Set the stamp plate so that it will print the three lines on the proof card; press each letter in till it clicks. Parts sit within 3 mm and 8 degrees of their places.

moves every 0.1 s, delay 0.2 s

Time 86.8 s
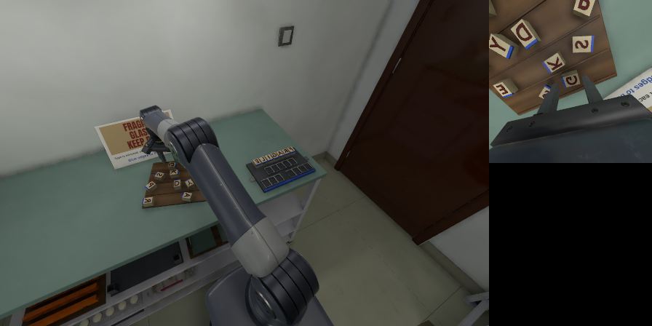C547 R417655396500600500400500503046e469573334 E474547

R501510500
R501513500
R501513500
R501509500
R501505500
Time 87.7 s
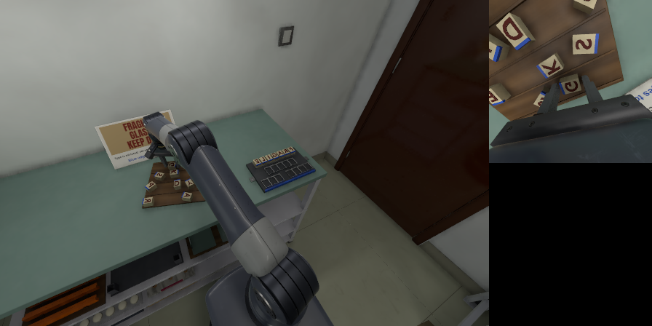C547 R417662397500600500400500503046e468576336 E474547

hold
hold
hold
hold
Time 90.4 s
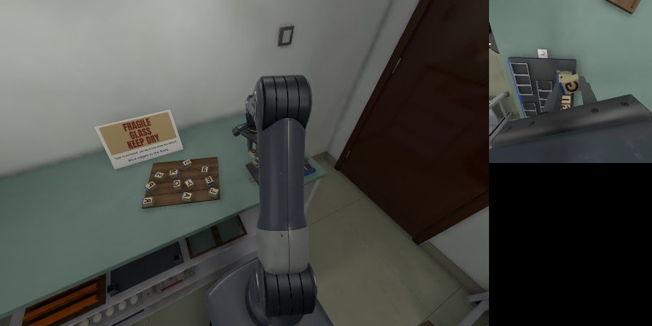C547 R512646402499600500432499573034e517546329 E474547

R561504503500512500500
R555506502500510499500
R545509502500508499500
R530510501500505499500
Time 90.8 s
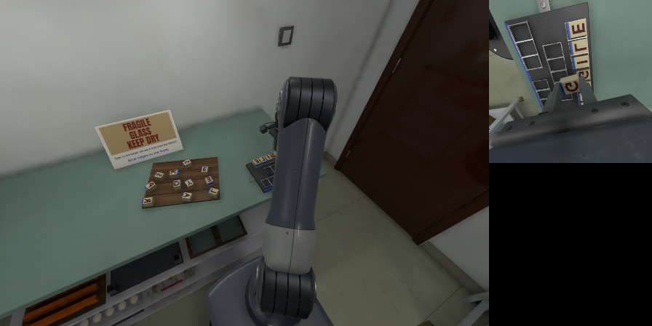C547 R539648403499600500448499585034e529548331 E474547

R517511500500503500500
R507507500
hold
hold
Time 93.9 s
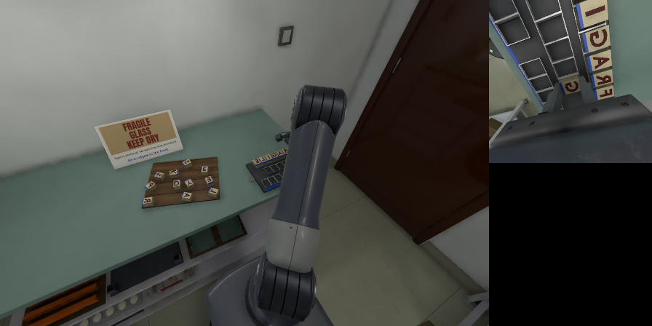C547 R554660404500600501457499590034e536554336 E474547

hold
hold
hold
R499490499
R497481498
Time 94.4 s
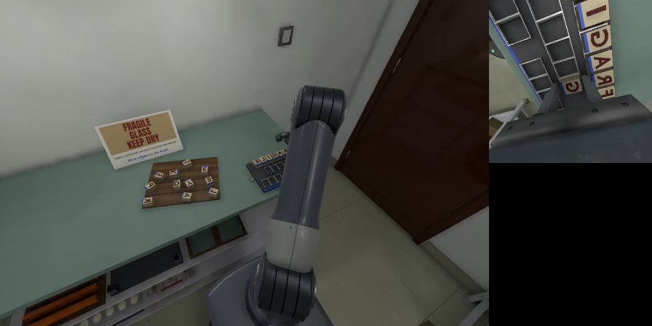C547 R554660403500600500457500590046e536554336 E474547

R488478494500497500500
R477481488500495500500
R465485482500492500500
R456489478500490500500
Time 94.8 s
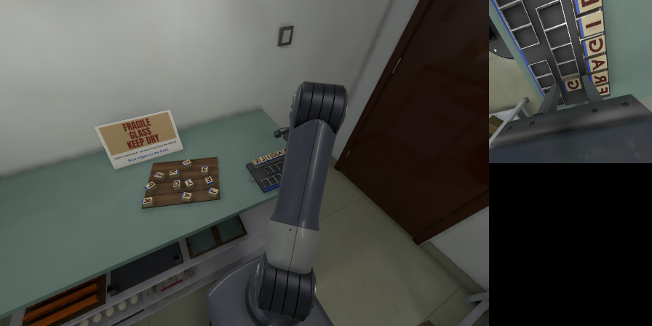C547 R550653402500600500454500589046e534551333 E474547

R453493477500489500500
R452495477500488500500
R453497477500487501500
R453497476500487501500
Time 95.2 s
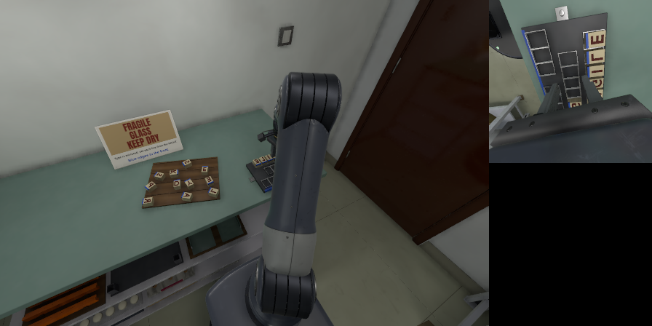C547 R534649394501600500443500582046e526543325 E474547

R453498476500486500500
R453498477500486500500
R453499477500486501500
R452500476499486501500
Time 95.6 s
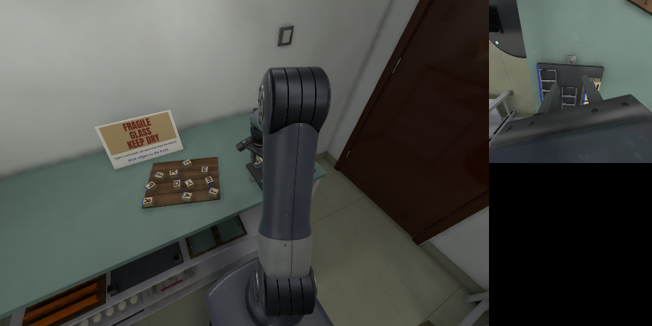C547 R511648383501600500426500567046e517538318 E474547

R452501476499487500500
R452502477500487500500
R453503477500488501500
R455504478500489501500
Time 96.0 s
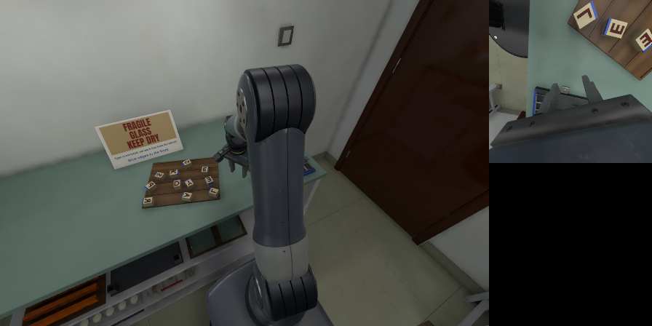C547 R493649374501600500415501553046e509536312 E474547

R459506479500491501500
R465509482500493501500
R477511489500495501500
R488512494499497500500
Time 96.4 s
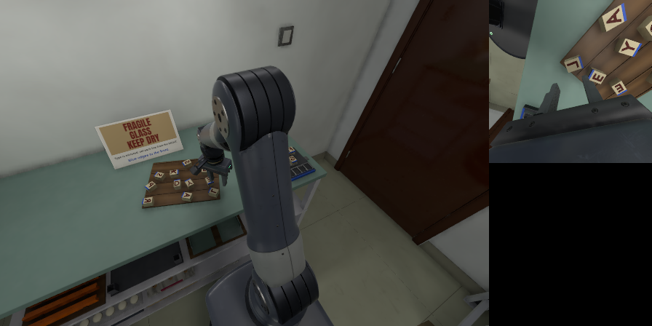C547 R471651363500600501407500537046e501536309 E474547

R496507497
hold
hold
R501500500
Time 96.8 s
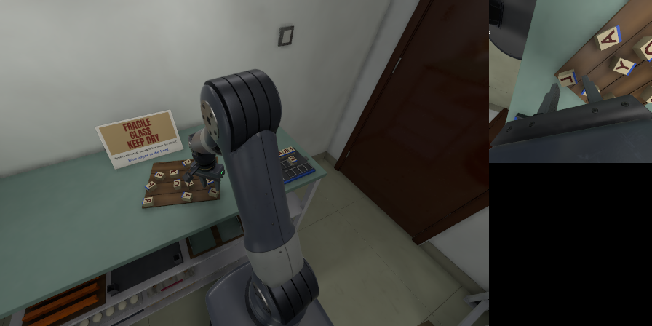C547 R466655361501600500406501533046e497537310 E474547

hold
hold
hold
R502500500
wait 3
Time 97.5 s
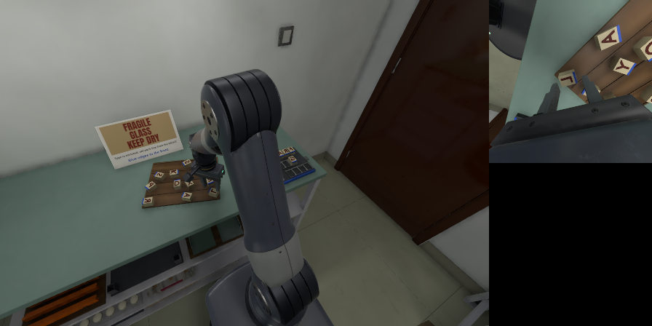C547 R466655361500600500406500533046e497537310 E474547

R502504498501499501500
R503510497
R503513498
R502513499
R501510500
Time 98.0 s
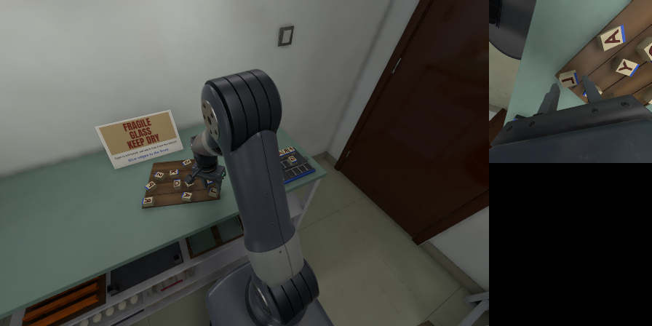C547 R467657361499600501405499532046e497538311 E474547

R500506500
hold
R501500499
R501499499500500500478
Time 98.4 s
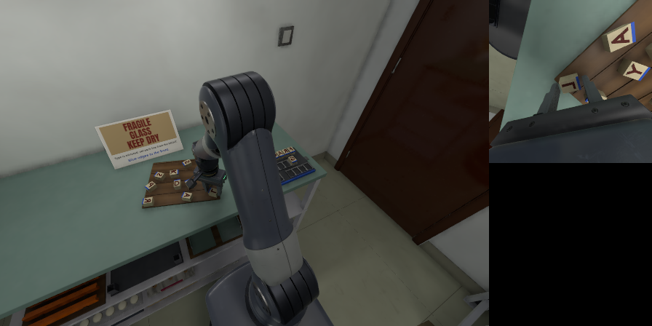C547 R467662361500600500405499532046e496539313 E474547

hold
hold
hold
hold
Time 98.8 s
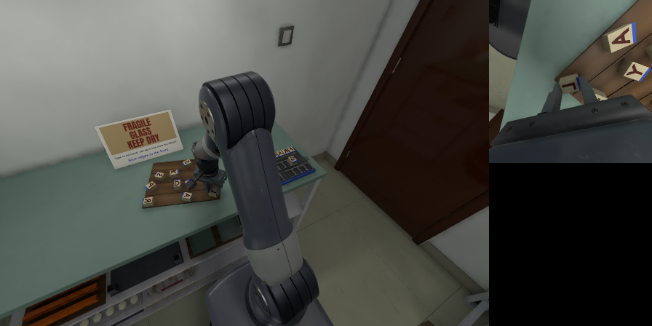C547 R467662360500600500405499532035e496539313 E474547

hold
R501489500
R502479501500499500500
R506473502500496500500
R512473505500491500500
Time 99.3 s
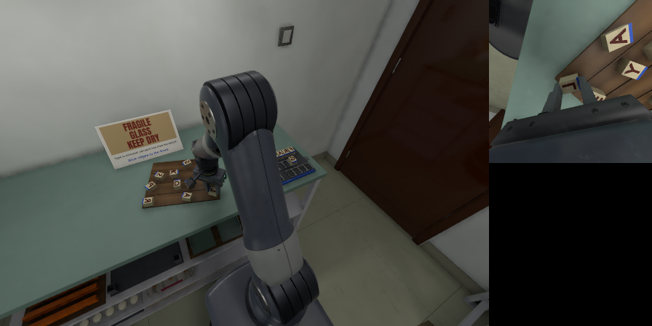C547 R467660360500600500405500532034e496539312 E474547

R524478512500483500500
R535486518500475500500
R540491520500471500500
R541494520501469499500
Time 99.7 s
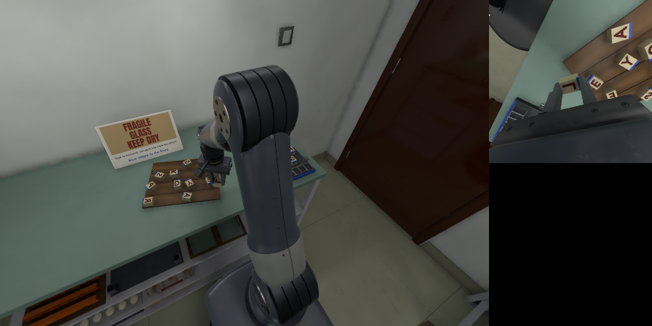C547 R475649364499600500401499513034e502535308 E474547

R540496519501467499500
R539498519500466499500
R537498518500465499500
R536499518500465499500
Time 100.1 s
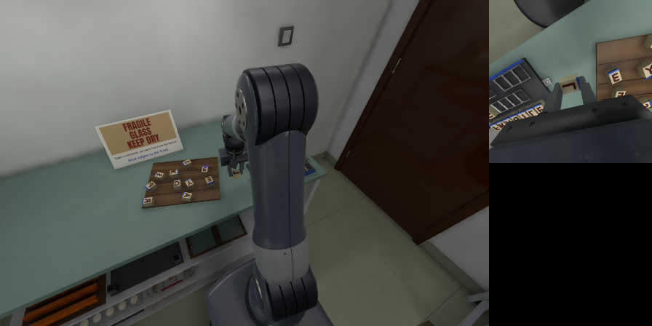C547 R490647372499600500404499473034e509535310 E474547

R536499518501466500500
R536499517501465500500
R537499518501464499500
R538500518500465499500
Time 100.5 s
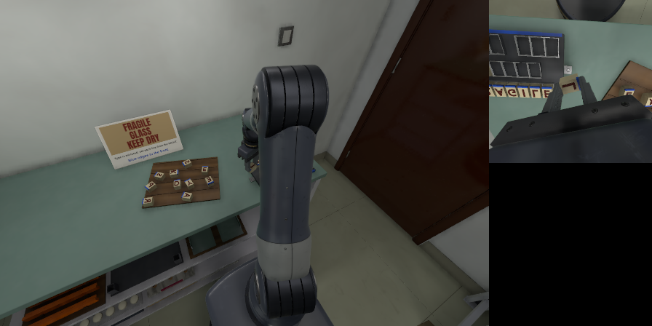C547 R506646380499600500430499429034e515536314 E474547

R538501519500465499500
R539501519501464499500
R542502520501464500500
R542504520500466500500
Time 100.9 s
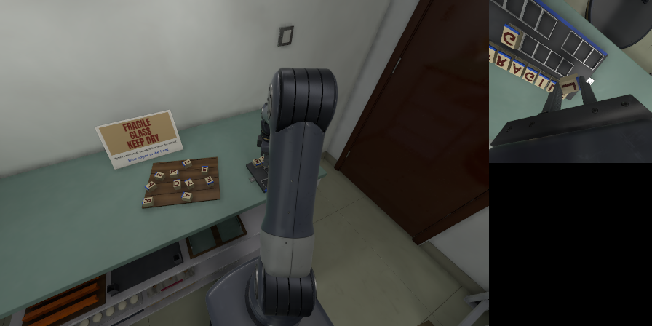C547 R524647389499600500483500401034e521539320 E474547

R540507519500470499500
R536509518501475499500
R524511512501482500500
R513512506500489500500
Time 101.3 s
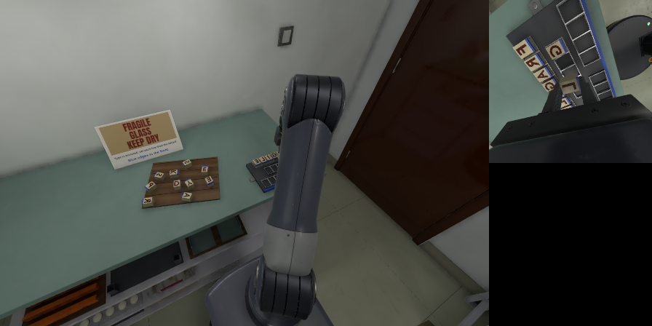C547 R542649398499600500530500405034e529545327 E474547

R505507501500495499500
R501502500
hold
hold
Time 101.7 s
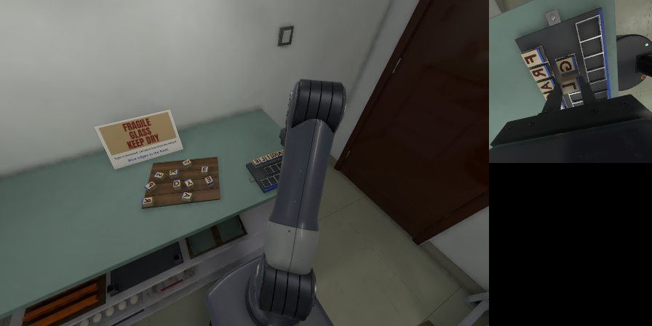C547 R547653401500600500544500410034e532549331 E474547

R500499499
hold
R499499499
R499498498
hold
R500499499
hold
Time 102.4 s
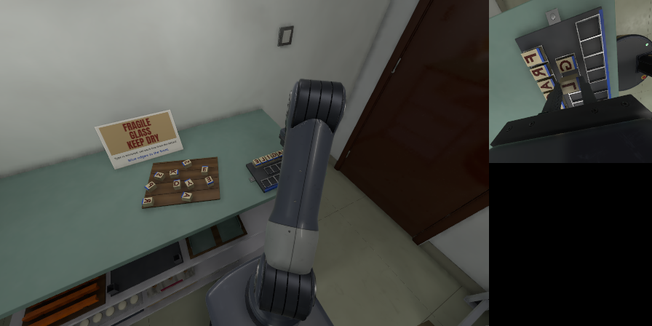C547 R547653401500600500544500410034e532549331 E474547

hold
R501503499
R501507499
R501510499
R500512499
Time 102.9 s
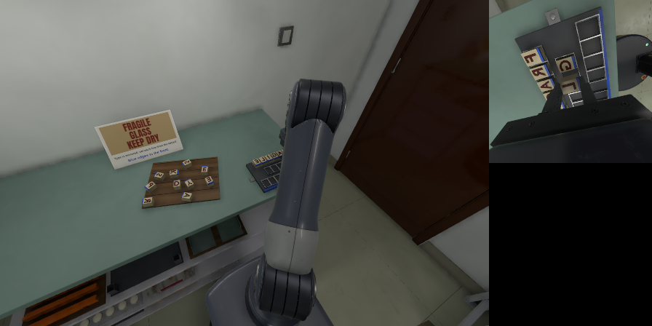C547 R547653401500600500544500410034e532549331 E474547

R500511499
R500509499
R500510499
R500512499
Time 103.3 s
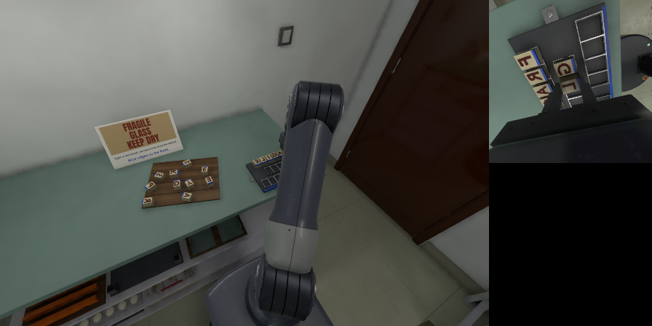C547 R547658400500600500543500410034e533551333 E474547

R500514499
R499518498
R499519498
hold
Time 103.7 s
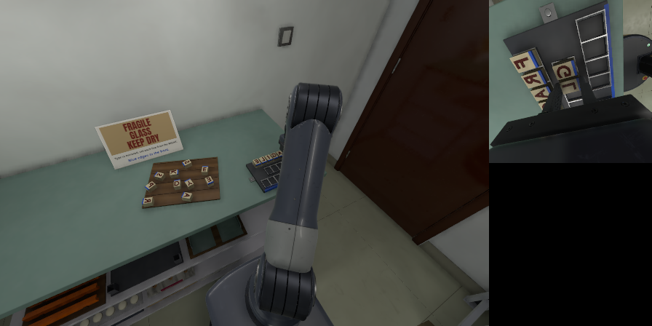C547 R547660401500600499544499410034e533552336 E474547

hold
R499510498
R499502498
R499500498
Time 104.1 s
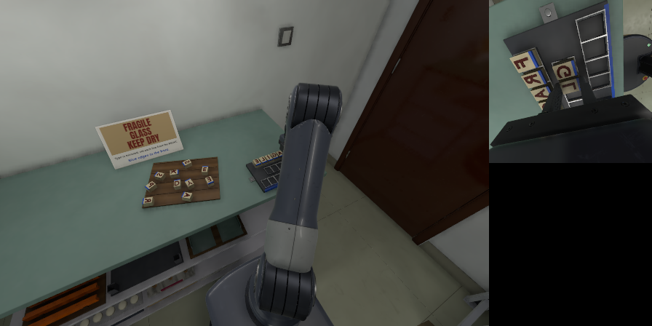C547 R547660401500600499544499410034e533553336 E474547

R499500498501500501512
hold
hold
hold
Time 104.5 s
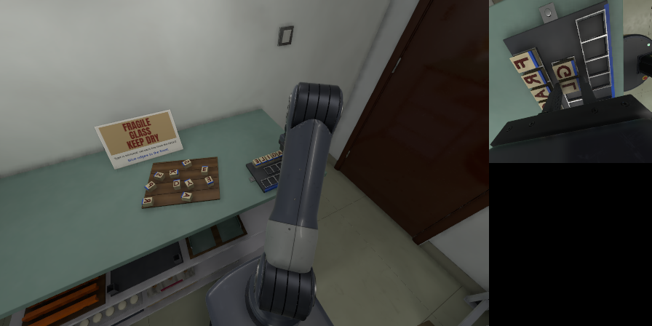C547 R547660400499600499544499410038e533552334 E474547

hold
hold
R500490499
R497480498500502500500
R486478493500507500500
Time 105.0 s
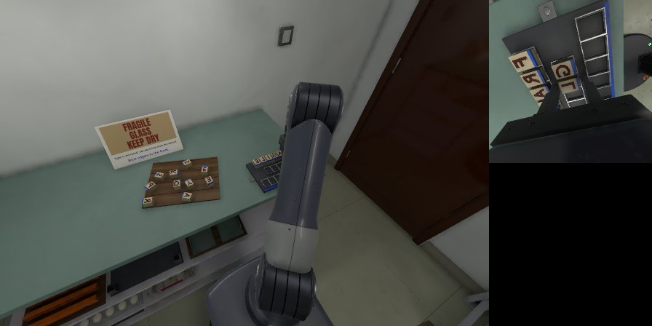C547 R547660400499600500543500410046e533552334 E474547

R472481488500513500500
R457486481500521500500
R447490477500528500500
R444493476500531500500
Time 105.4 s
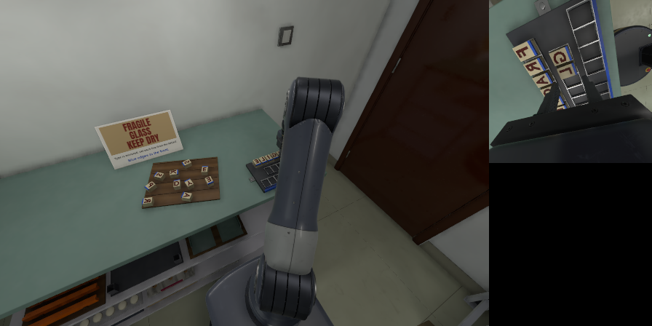C547 R541652397499600500534500406046e529547329 E474547

R446495476500532501500
R448497477500533501500
R451498478499533501500
R452498479499533501500
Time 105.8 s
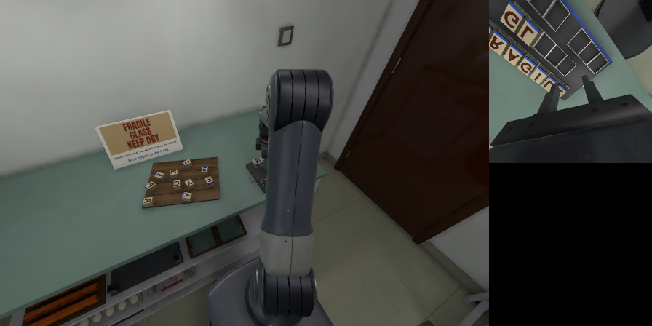C547 R518649388499600501490501400046e519540320 E474547

R454498480500532500500
R455499480500532500500
R455499480500532501500
R454500479500533501500
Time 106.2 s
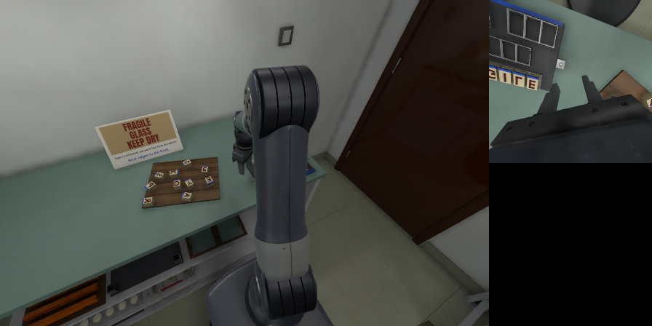C547 R499648380500600501450500414046e511537314 E474547

R453501479499532501500
R453501479499532501500
R451501479500532501500
R449502478500531501500
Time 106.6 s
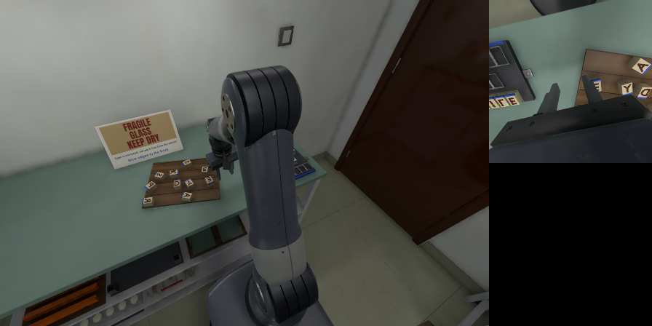C547 R477648370500600501413501451046e503536311 E474547

R449504477500529501500
R454507479499525501500
R460509482499520501500
R473511488500514501500
